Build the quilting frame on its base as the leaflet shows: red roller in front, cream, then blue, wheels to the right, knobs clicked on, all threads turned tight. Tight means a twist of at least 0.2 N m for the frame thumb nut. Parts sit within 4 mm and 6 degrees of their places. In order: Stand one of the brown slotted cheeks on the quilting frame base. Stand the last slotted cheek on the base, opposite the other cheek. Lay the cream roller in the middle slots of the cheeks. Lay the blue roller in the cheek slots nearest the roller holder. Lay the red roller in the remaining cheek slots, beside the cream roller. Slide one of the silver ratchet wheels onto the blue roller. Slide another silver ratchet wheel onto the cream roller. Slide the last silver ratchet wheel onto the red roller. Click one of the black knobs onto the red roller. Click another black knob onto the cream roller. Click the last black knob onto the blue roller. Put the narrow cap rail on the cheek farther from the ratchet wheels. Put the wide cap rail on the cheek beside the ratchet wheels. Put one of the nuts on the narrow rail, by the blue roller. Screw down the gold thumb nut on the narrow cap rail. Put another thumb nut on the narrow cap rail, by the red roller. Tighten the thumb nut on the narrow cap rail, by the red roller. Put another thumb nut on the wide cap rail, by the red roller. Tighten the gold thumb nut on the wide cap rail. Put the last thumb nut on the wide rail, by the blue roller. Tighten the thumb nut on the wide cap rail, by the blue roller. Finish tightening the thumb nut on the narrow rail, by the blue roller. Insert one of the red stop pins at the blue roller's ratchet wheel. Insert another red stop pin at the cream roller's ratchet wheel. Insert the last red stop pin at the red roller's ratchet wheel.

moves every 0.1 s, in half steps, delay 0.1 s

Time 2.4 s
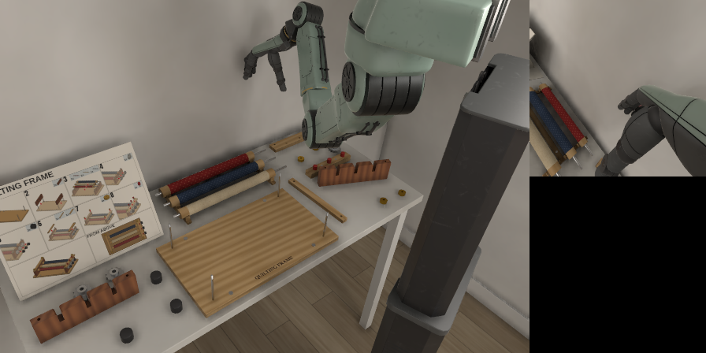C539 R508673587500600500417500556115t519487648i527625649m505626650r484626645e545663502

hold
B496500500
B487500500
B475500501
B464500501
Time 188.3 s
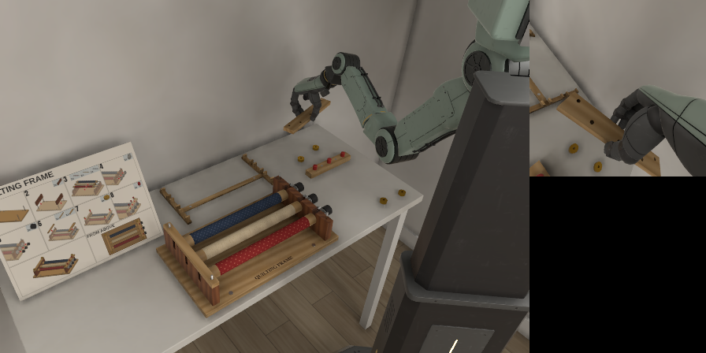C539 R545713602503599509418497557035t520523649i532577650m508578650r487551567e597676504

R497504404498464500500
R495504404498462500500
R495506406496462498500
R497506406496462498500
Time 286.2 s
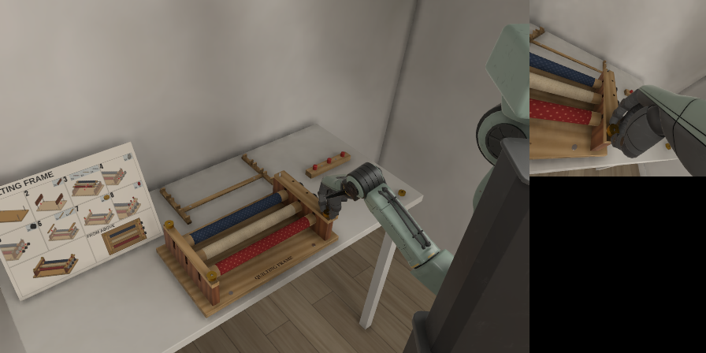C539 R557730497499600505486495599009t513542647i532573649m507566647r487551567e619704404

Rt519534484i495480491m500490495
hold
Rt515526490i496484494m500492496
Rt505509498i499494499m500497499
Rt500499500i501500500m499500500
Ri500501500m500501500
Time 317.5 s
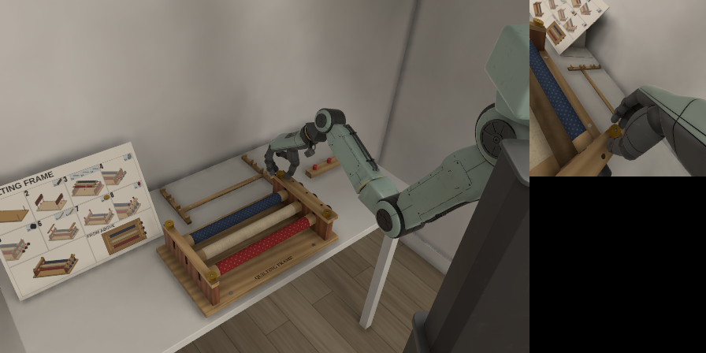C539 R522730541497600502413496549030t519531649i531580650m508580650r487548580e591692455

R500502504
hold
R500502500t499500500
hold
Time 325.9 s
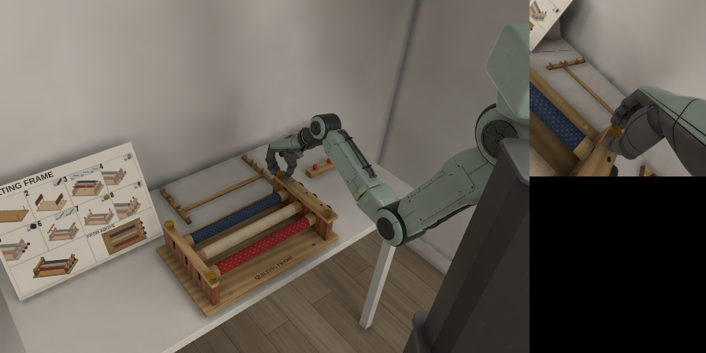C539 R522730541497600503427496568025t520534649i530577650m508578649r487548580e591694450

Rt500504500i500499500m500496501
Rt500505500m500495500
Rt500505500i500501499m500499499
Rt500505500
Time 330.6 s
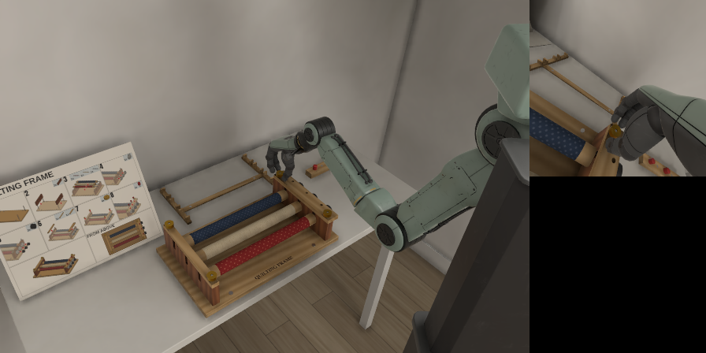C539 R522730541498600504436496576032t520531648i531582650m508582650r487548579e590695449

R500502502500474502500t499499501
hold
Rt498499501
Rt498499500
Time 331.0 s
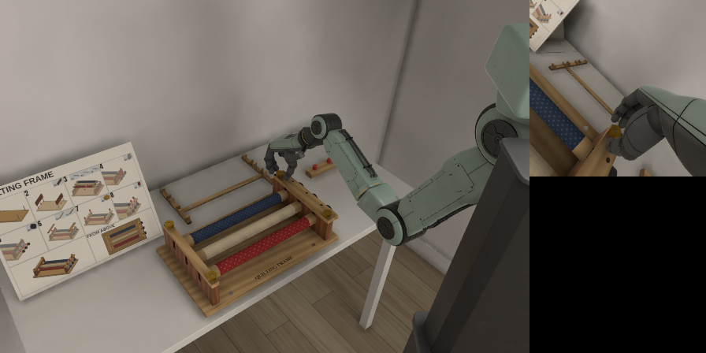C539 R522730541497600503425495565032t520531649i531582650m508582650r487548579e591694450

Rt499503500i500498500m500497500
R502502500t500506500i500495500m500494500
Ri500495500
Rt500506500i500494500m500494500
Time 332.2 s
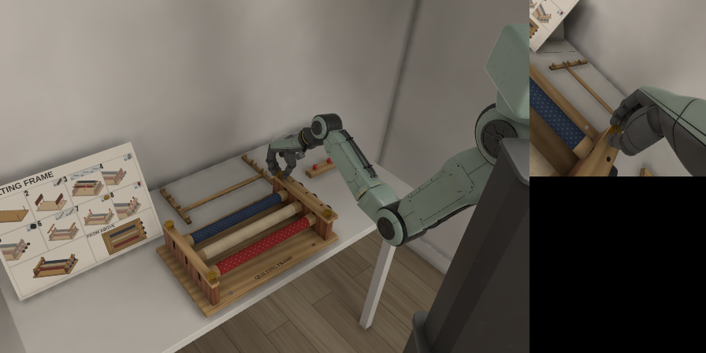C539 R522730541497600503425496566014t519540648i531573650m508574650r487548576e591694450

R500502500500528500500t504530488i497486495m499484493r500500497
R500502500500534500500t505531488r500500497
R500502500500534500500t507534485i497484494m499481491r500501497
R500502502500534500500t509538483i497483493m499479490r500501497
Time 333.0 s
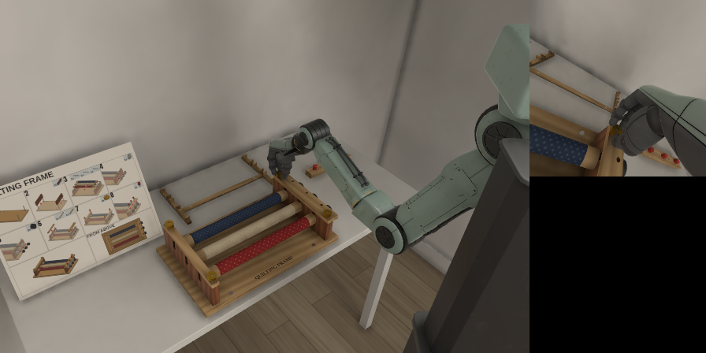C539 R522730541498600504458496591012t512541648i532570649m506575650r487550569e588695445

R504500502500536500500t517537483m501477489r499502499
R504500502500536498500
R504500502500536498500t520537483
R498500500500536500500i494481492m498481490
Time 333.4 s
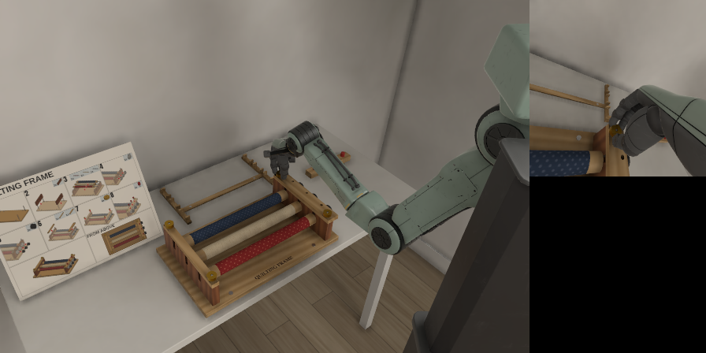C539 R523730541499600504486496599011t512543647i533573649m509572649r486552567e584694445

R496500500500532500500
R498500500500520500500t520537483i494479492m499482491
hold
hold
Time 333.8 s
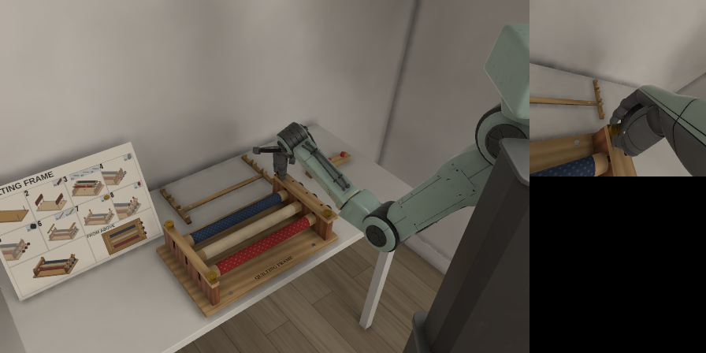C539 R522730541500600505504496600011t512542647i531573649m507572649r486552567e582693446

hold
R500500500t512529488i496484494m498485493
Rt504510497i498494498m499495498
Rt499500500i500501500m501500500
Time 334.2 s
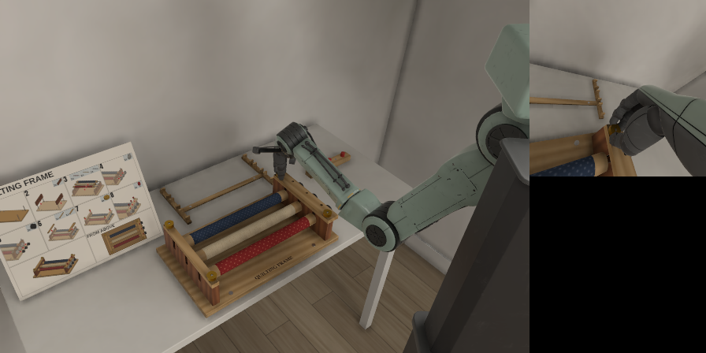C539 R522730541500600504504496600013t517541648i532573650m509573650r486552567e582693446

Rt500499500m501501500
Ri500501500
Rt501500500i499500500m500501500
Rt500498500i499502500m500503500
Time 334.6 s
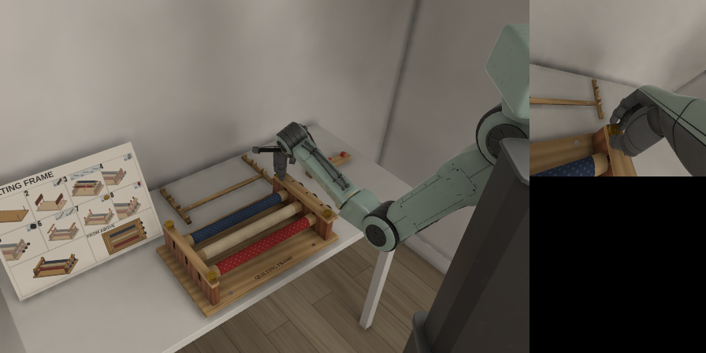C539 R522730541500600504505496600018t516539648i532576650m509575650r486552567e582693446

Rt502492500i499506500m500507500r500499503
Rt503488500i499510499m500511499r500499506
Rt504487500m500508500r500499506
Rt502495500i500504500m500503500r500499507
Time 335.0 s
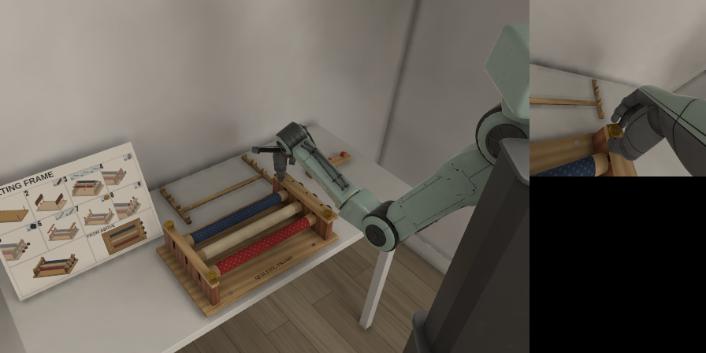C539 R522730541500600504505496600038t519528648i531585650m509585650r486551573e581693446

Rt501500500i500499500r501499506
R500496500r501498505
R500478500
R498460498500496500500
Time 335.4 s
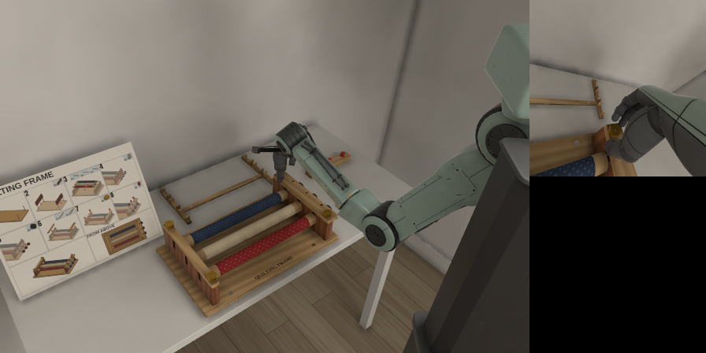C539 R522728541500600504505496600037t520528648i531584650m509584650r487549579e581693446

R486454490500486498500r500500501
R471460477500476498500
R447476460500468500500
R428494446498464500500
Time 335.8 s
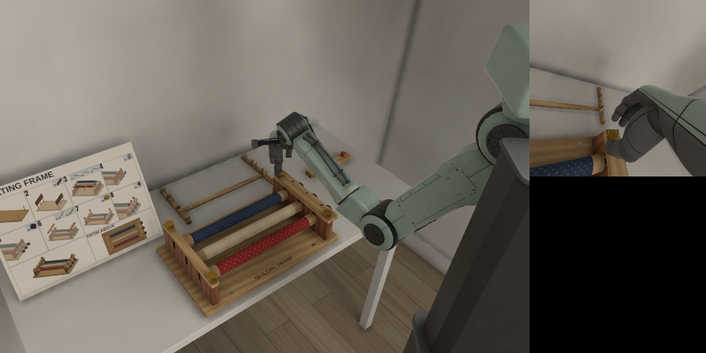C539 R517720537500600505492495600037t520528648i531584650m509584650r487549580e580693446

R420500443498462500500
R420500443500462500500
R420500441500464502500
R420500441500464502500
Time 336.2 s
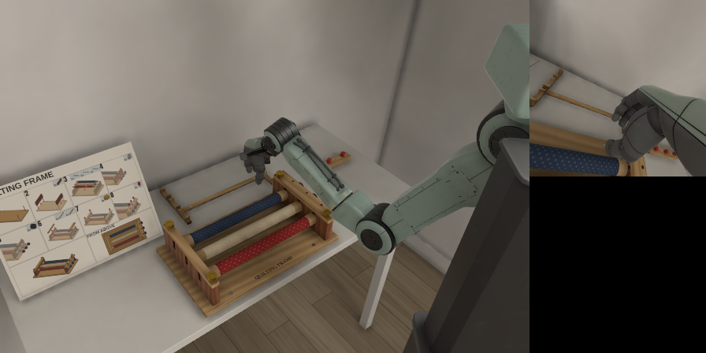C539 R500720524499600504464496593037t520528648i531584650m509584650r487549580e577693443

R420498441498462502500
R418498441498462502500
R420500441500462502500
R420500441500462502500
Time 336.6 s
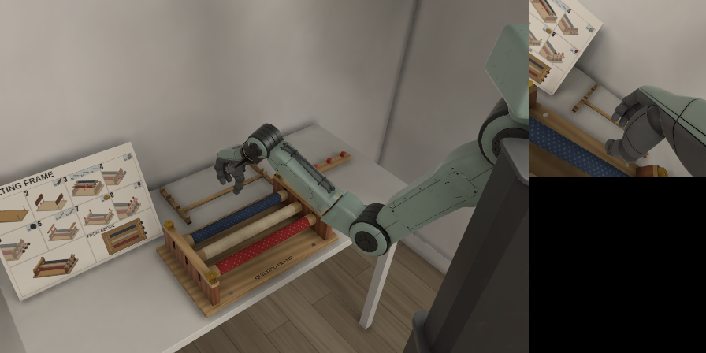C539 R480720509498600504436495577037t520528648i531584650m509584650r487549580e571691440

R420498441498464500500
R418496443498464502500
R420500443498462502500
R420500443500462502500
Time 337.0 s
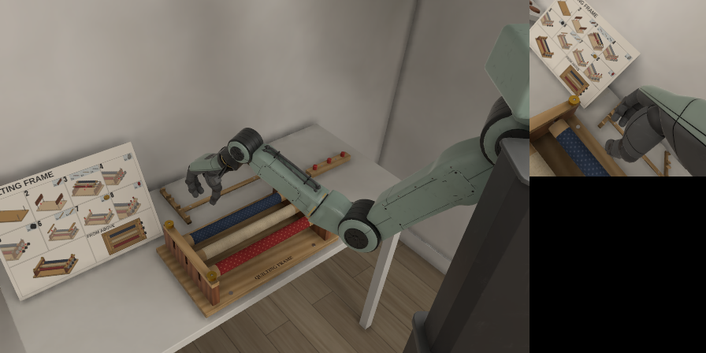C539 R462720496497600502417496555037t520528648i531584650m509584650r487549580e563687440

R420498441500462502500
R422500443498464502500
R436510454498468502500
R457522469500472502500
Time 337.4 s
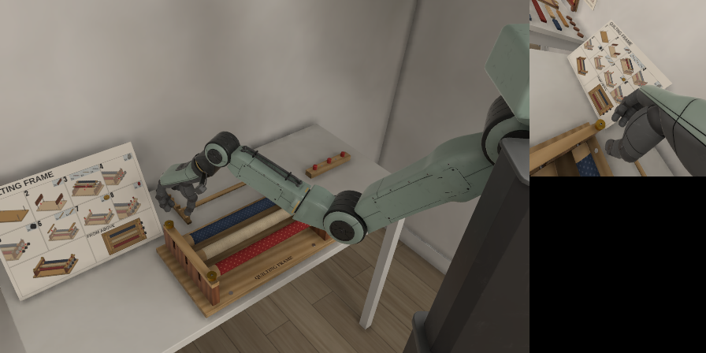C539 R447720485497600502406496533037t520528648i531584650m509584650r487549580e555682441

R477530485500480502500
R494532496498490502500
R502532502
R502530502
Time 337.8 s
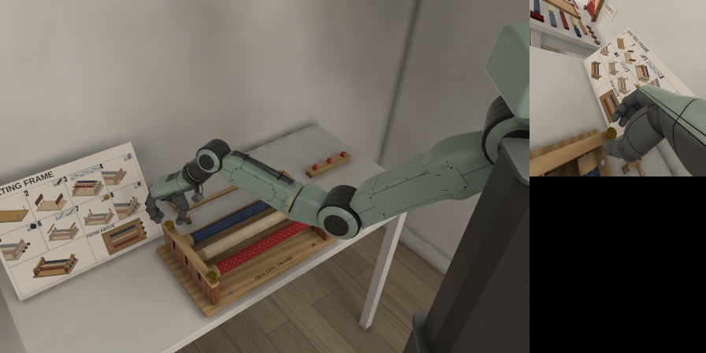C539 R443728482496600501402496521037t520528648i531584650m509584650r487549580e552679442

R500518502
R500506500
hold
hold
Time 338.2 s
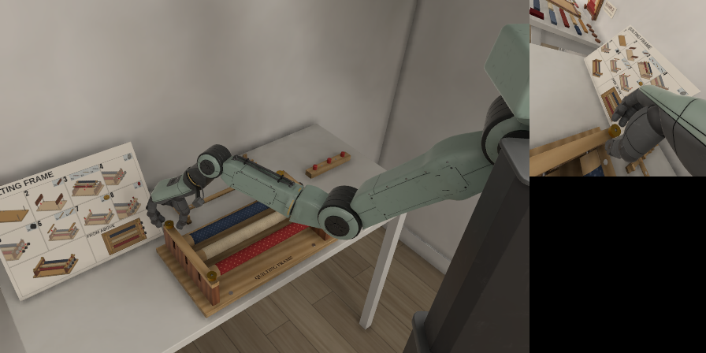C539 R443730482496600501402496521037t520528648i531584650m509584650r487549580e552679442

hold
hold
R500500500500494500500
R500498500500488500500
R500498500
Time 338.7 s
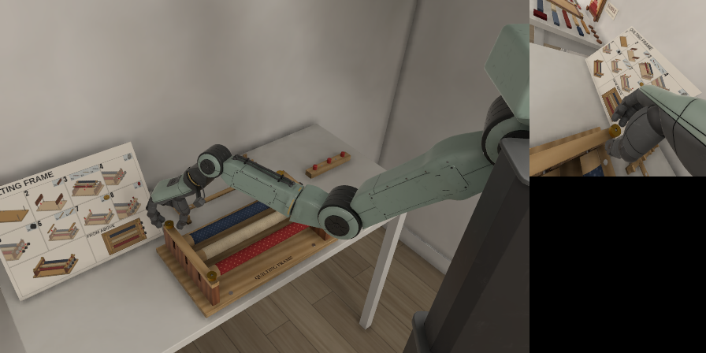C539 R442730482496600501402496517037t520528648i531584650m509584650r487549580e552679442

R500500500500496500500
hold
hold
Rt499501500m500498500
Rt499504500i500496500m500495500
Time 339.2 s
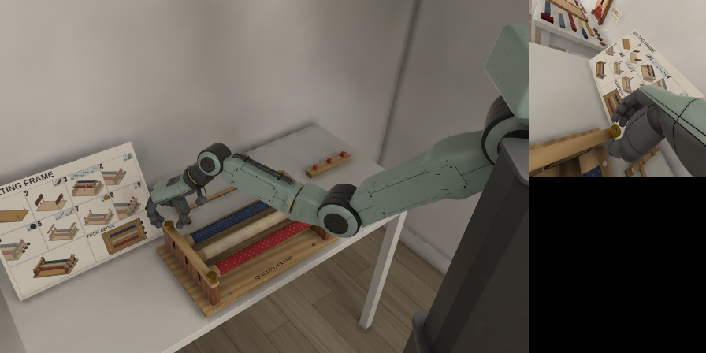C539 R442730482496600501401496515037t520528648i531584650m509584650r487549580e552679443

hold
Rt500504500i500496500m500495500
Rt500504500i500496500m500495500
Ri500496500m500495500
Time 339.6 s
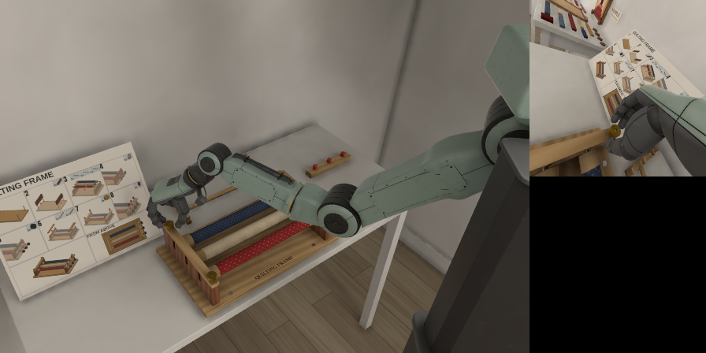C539 R442730482496600501401496515028t519532648i531580650m509579650r487549580e552679443

Rt500503500i500496500m500495500
Rt500504500i500496500m500495500
Ri500496500m499500500
Rt500504500i500496500
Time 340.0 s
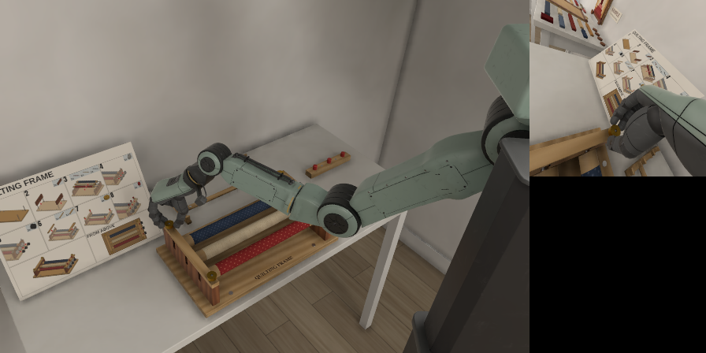C539 R442730482496600501401496515020t519536649i531575650m509574650r487549580e552679443

Rt501506498i499498499m499495498r500500499
Rt502518495i498492498m500489496r500500497
R500500500500504500500t503523492i498489496m500486495r500500496
R500500500500516500500t503525491i498487496m499486494
R502500500500528500500t504529488i498486494m499485493r500500497
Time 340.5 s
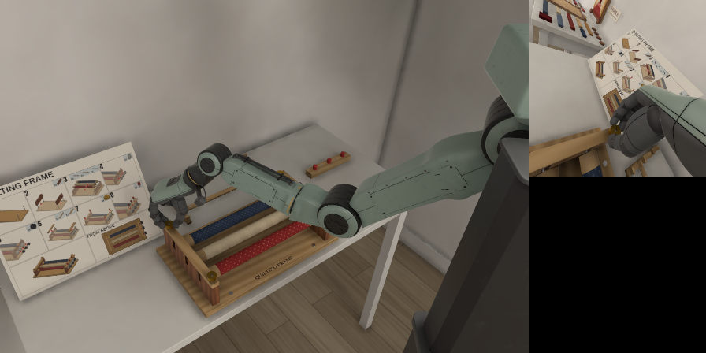C539 R442730482496600501402496518015t519539648i531573650m508572650r487549577e552679442

R502498500500532500500t505532486i497485494m499483492r500500497
R500498500502534500500t507535484i497483493m499481490r500500497
R500498500502534500500r500500497
R500498500500534500500r500501497
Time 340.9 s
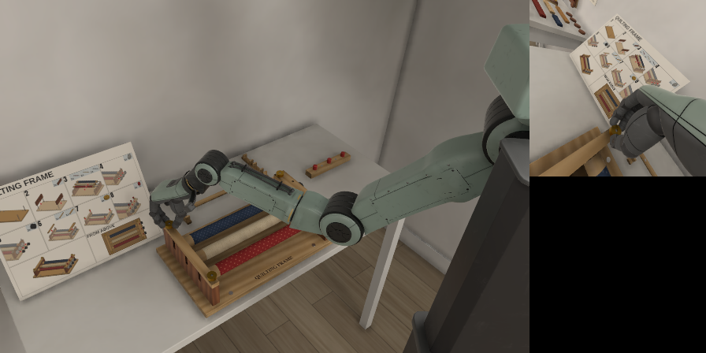C539 R442730481496600502410496544013t515540647i532572649m507573650r487549573e553681437

R500498502500536500500t511534485m500480490r500501497
R502498502500536500500
R502498502500534500500t514534485i496485494m499479490r500501497
R502498500500534498500
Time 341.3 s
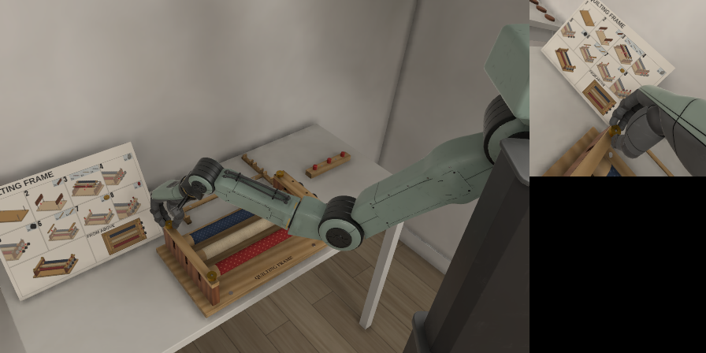C539 R442730482496600502423495563013t513540647i532571649m509574650r487550570e552681435

R500498498502536498500t515534485i496484494r499501498
R498498498502534500500i496481492m500487493r499501499
R498498498500534500500t516534485
R498498498500532500500
